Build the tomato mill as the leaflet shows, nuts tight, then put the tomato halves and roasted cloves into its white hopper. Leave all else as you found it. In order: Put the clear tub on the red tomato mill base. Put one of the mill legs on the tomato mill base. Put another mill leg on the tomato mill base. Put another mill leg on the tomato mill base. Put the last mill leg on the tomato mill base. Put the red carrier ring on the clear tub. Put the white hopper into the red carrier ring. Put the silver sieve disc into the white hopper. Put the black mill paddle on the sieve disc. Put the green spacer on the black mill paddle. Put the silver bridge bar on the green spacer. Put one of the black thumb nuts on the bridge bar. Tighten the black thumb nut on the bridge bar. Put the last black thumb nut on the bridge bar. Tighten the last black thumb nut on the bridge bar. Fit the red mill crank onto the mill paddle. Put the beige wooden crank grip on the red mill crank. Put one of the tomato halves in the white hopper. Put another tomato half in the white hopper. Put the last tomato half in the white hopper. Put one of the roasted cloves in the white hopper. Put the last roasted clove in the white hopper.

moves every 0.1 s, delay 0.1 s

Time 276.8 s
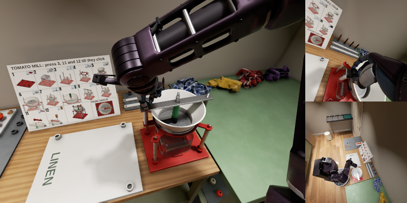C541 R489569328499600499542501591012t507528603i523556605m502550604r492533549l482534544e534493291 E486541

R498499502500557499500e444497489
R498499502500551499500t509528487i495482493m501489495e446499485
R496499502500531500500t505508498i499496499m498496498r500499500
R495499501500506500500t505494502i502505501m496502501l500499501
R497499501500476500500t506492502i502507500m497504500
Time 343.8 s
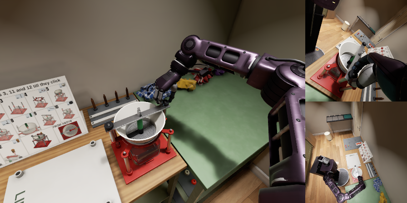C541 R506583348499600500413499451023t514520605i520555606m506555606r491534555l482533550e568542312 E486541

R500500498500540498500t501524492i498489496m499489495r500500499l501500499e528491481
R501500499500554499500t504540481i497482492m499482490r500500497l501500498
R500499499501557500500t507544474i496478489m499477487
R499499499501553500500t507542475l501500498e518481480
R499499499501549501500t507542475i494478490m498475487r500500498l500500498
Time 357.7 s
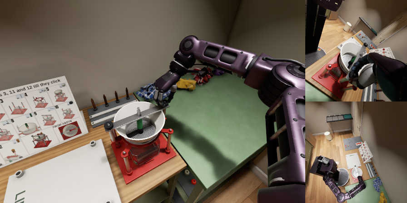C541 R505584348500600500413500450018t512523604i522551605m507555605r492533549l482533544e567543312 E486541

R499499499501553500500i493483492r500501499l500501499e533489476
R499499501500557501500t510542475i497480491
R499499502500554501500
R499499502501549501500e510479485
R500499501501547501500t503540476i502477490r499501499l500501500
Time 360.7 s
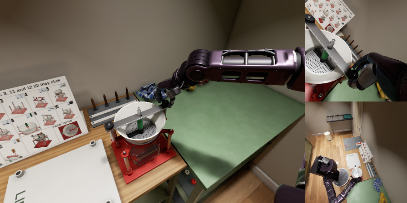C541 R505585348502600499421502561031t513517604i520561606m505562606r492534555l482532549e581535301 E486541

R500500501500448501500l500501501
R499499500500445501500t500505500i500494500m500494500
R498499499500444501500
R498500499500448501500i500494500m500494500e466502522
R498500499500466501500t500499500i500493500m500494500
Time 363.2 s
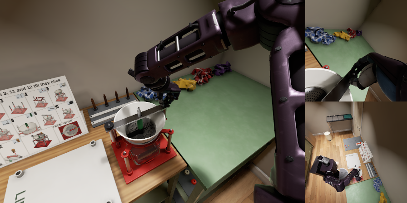C541 R506585348500600500571500571020t511521604i520554606m504553606r492534549l482534544e541507304 E486541

R498500498500445501500t501493500i499509499m501509499r500500502l500500502e565529499
R498499498500443501500t501497500m501509499l500500503e573547500
R500499499501444501500t501500500i500503499r500501503l501499504e566552495
R500500500501446500500i501499500m500501500r500501503
R499500499500448500500m500498500l501499502
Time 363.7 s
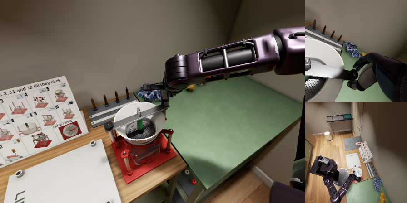C541 R505585348500600499475501597035t512516604i519563605m505564605r492534552l482534548e575525301 E486541

R498499499500451501500r500500502l500500501
R499499500500453501500i500499500l500500501e515527499
R499500501500454501500m500499500r500500501e508537507
R500500500500452500500r500500501
R500500500500448500500
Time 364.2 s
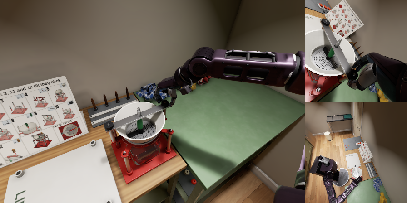C541 R505585348501600500409501541032t512517604i520561606m505561605r492534555l482533550e580539303 E486541

R498500499500445500500t501505500i500494500m500495500
R497500499500443500500
R498500499500451500500i500494500m500495500e467499520
R499500499500472500500t500504500i500499500m500495500
R500499499500491500500i499496499m500499499
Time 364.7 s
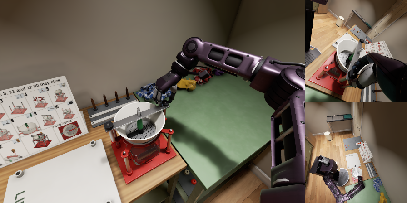C541 R505584348500600500412500453023t513521604i520557606m505557605r492534555l482533550e567543312 E486541

R500499498t501521493i498487496m500491496r500500499l500500499
Rt504536483i497479492m499483492r500500497l500500498
Rt506542475i497476489m499479489
Rm499479489l501500498
R499499499500508499500t505537480i497477491m500480491r500500498l501500498e506496496
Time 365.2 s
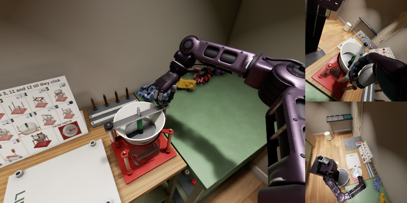C541 R505585348500600500413499450018t514524604i517555605m502554604r492534553l482533548e567543312 E486541

R498499499501526499500t501532484i502479492m503485493r500500498
R499499499501542500500t496528487i501480493m505488495r500500498l500500498e530492480
R499498497500549501500t496527488i494484494m505492496r500500498l500500498
R498499497500543501500t497525490i496484495r500500498
R498499498500524501500t500523491i496485495r500500498l500500498
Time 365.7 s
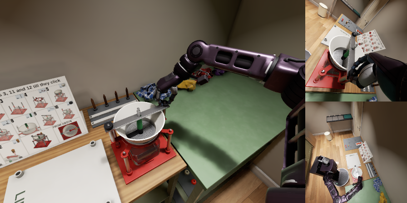C541 R505585348500600500400500508017t511525604i522554606m503555605r492534550l482533545e578539304 E486541

Rm502487495l500501498
Rt506521493i496488496m501488496r499501498
Rt506516495i496491497m501491497
Rt503510497i498494498m501494498
Rt500502500i500499500m500499500r501499501
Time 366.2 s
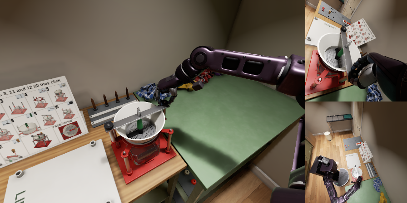C541 R505585348499600500402499521018t509524604i522553606m504556605r491535547l482534543e579539303 E486541

Rt499499500i500501500m500502500l500499501
Rt499497500i500503500m500504500
Rt500493500i500509500m500508500r500500501
Rt502492500i499510499m501510500r499500503l501499502
Rt503495500i498507499m501504500r499499503l500500504
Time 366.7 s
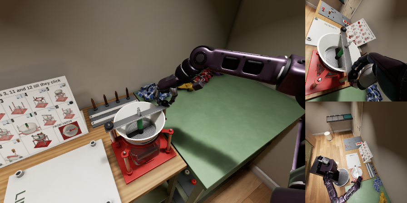C541 R505585348499600500402499521032t509517604i522561606m504563605r492534549l482533544e579539303 E486541

Ri498502500m501500500r499501504l500500504
Rt503507500i499495500m501495500r500501505l500500505
Rt502506500i499496500m501495500r500501504l500500503
Ri500495500m500495500
Rt500504500i500495500m500495500
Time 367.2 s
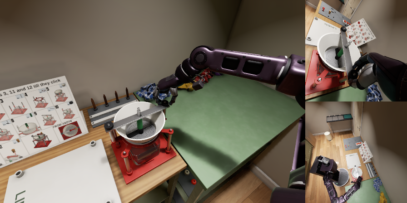C541 R505585348499600500402499521026t513521604i520560605m505560605r492534555l482533550e579539303 E486541

Rm500495500
Rt500503500i500495500m500495500
R499500499500507499500i499498499m500498499e501494497
R499500499500525499500t501512497i499495498m500494497r500500498l500500498
R500500498500540499500t502521493i498491497m500491496l501500498
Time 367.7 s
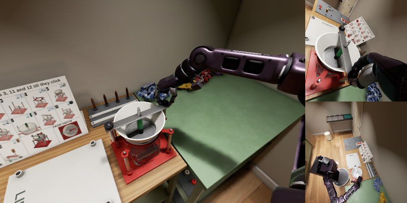C541 R505584348500600500404500529022t512521605i520556605m505557606r492534555l482533550e579537303 E486541

R499499498500545500500t503523492i498489497m499490496r500500497
R499499498501543501500t504522492i498488497m499489496l501501498e497489498
R498498499501527501500r500500498
Rr500500498l500500498
R499499500500502500500t505522492r500500498l500500498
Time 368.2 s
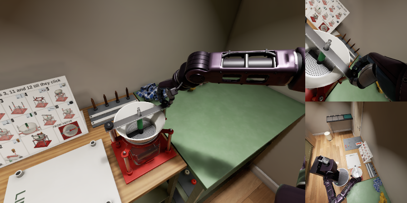C541 R505585348500600500441500581019t511524604i520556605m505555605r492534552l482534547e580531300 E486541

R499499499
Rr500500498l500500498
R499499499500503500500
R499499499500520499500
R499499498500539499500i499488496r500501498l500501499
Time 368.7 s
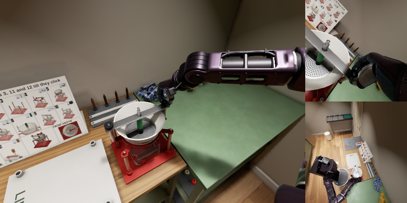C541 R506585348500600500446500584019t512524604i520556605m505555605r492534549l482533544e579531300 E486541

R498499499500548500500
R498499499500547500500e466480513
R499499499501530500500
Rt508522492r500501499l500501499
hold
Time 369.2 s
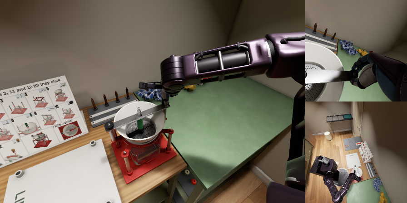C541 R506585348500600501510499600018t508524604i521554605m505556605r492535548l482535543e567523305 E486541

Rt511522492
hold
hold
Rt505512497i498494499m500494498
R499499499500501500500t499500500i500499500m500499500
Rt499498500i500502500m500502500
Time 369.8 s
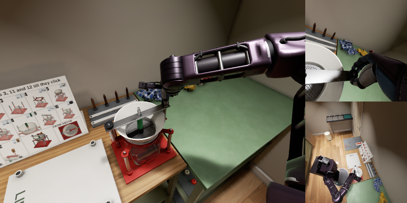C541 R506584348500600501510500600019t508523604i521555605m505556605r492536547l482535543e567523306 E486541

R499499499t500496500i500504500m500504500
Rt502493500i500508500m500507500r500500501l500500501
Rt504493500i499507500r500497503l501497503
Rt504496500i499504500m500503500r500498505l500499503
Rr500499503l500498505
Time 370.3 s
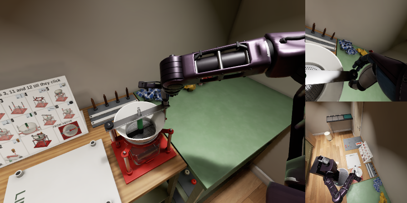C541 R506584348500600500510500599035t511515604i521563605m505563605r492533550l482533545e567523306 E486541

Rt502506500i499495500m500495500r500500506l500499505
Rt501505500
Ri500495500m500495500
Rt500503500i500495500m500495500
Rt500503500i500495500m500495500
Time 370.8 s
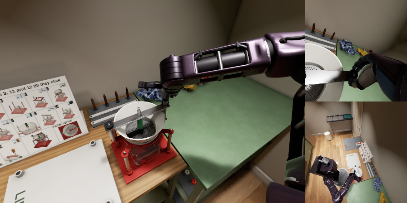C541 R506584348500600500510500599023t513520604i520557605m505557606r492533556l482532550e567523306 E486541

Ri500495500m500495500
R498500499500511500500t500503500i500498500m500498499e486486500
R498500498499530500500t501513497i499495498m500494497r500500498l500501498e460466500
R498500498499544499500t502521493i498491497m500490495l501500498e441457497
R499499499500549499500t503522492i498490496m500488495r500500497e436465495
R500498499501539499500m499487494l501500498e454481497
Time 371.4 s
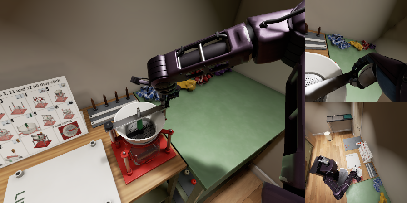C541 R505585348500600499546501589020t510523604i520554605m505557606r492533554l482533549e552512305 E486541

R501498498501520500500t508519493m499485494r500500498
R501499497500506500500t510519494r500500498l500500498
R501498497t512520493i499493498m499485494r500500498l500500498
hold
Rt506511497i499496499m499493497
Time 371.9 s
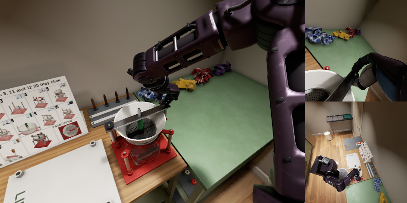C541 R506585348500600500574500567019t508523603i521553604m506557605r492533551l482533546e540507304 E486541

Rt499500500i499500500m501500500r500500501l500500501
Rt499498500i499502500m501502500
Rt499496500i499504500m500504500
Rt502494500i499506500m499506500r500500501l500500501
Rt504494501i499507500m499504500r500500502l500500501
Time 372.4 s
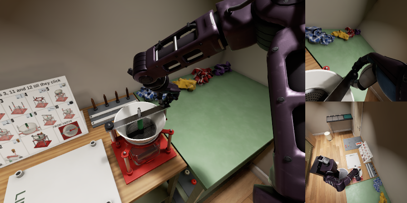C541 R506585348500600500575500567027t507519603i520557605m506561606r492533552l482533546e540507305 E486541

Rt504496501l500500502
Rt503499501l500500502
R499500499500489500500t502500500r499500502
R500500499500469500500m500499500l500500502e525498493
R500499498500455500500e541504492
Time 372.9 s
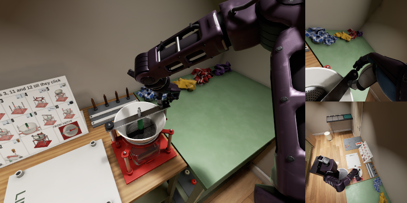C541 R506585348500600500566500575034t512516604i520563605m506563606r492533554l482533549e542507304 E486541

R499499497500451500500r500501501e557523498
R499500498500450501500e567544502
R499500500500450501500e565553499
R500500500500450500500
R500500500501451500500
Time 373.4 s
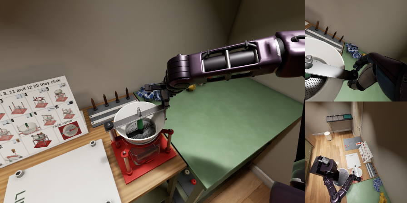C541 R505585348500600499482501598034t512516604i520563605m506562606r492534556l482533550e569521303 E486541

R499499499501451501500
R499499499500453501500
R499500500500454500500e510526502
R499500501500454500500
R500500500499453500500
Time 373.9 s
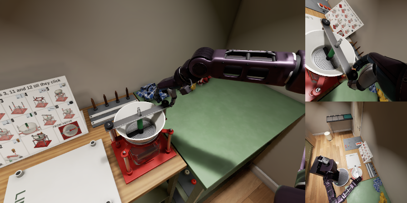C541 R506585348501600500409501542034t512516604i519563605m506562606r492534556l482533550e580536301 E486541

R499499499500451501500
R498500499500450501500e477511520
R498500499500450500500
R498499499500456500500e469500519
R499500499500474500500
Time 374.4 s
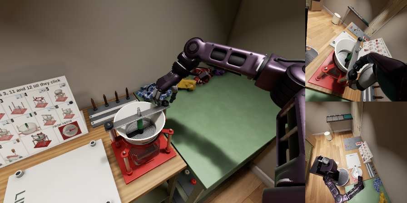C541 R505584348499600500410499457034t512516604i519563605m506562606r492534556l482533550e568542311 E486541

hold
hold
R500499498t501504500i500496500m500494499
hold
Rt500504500m500494500
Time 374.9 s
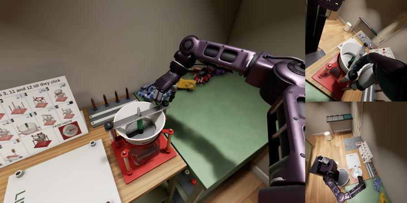C541 R505584348500600500413500450031t512517604i520561605m506560605r492534556l482533550e567541312 E486541

Rt500504500i500496500m500495500
Ri500496500m500496500
Rt500499500
R499500499500506500500i500496500m499500500
R499500499500524500500i500496500
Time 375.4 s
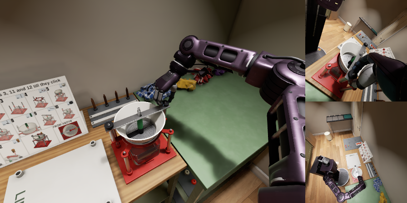C541 R505585348500600500412500453024t512518604i520556605m506555605r492534556l482533550e567541312 E486541

R500499499501541499500t500502500i501500500m500499500e529491480
R501499498501549500500t501511498i500497499m500494498r500500499l500500499
R500499499500544501500t502520495i499492497m500490496r500500497l501500498
R499499499500526501500t503524492i498489496m499487494
R498499499t504522493l501500498
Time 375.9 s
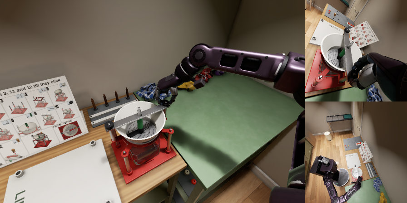C541 R506585348500600500402500518020t510522604i520554605m505555605r492534554l482533549e578537304 E486541

Rt506522493i498489497m499486495r500500498l501500498
Rm500487495r500500498
Rt505515496i499493498m500492497l500500499
Rt501504499i500499499m500498499r500500501l500500501
Rt500499500i500502500m499502500
Rt500497500i500504500m500504500
Rt500495500i500506500m500507500
Rt502495500i500507500m500507499r500500502l500500501
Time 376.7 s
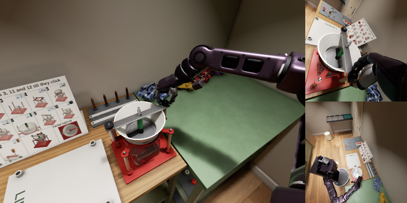C541 R505584348500600500402500520024t509519604i521556605m505557606r492534553l482533548e579537303 E486541

Rt503497500
Rm500502500l500500502
Rt502506500i499496500m501496500r500500501
Ri499496500r500500501
Rm500495500
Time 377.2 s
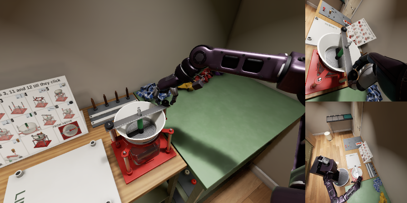C541 R505584348500600500402500520030t512518604i520560605m505561605r492534555l482533550e579537303 E486541

Rt500499500i500497500m500496500
Ri500497500m500496500
Rm500495500
Ri500497500m500495500
Ri500497500m500501500
R500499499500506500500i500497500e502495497
